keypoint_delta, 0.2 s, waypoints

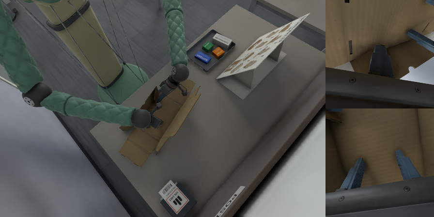R -119 912 302, 19 94 29, 84 0 -55, 60. L -99 898 413, -57 76 -32, -44 -61 -66, 0. Base. Camera 929, -8 93 37, 100 9 0

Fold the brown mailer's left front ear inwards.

R499510501497501501505501496 L513499525520500473524507479 B500500500
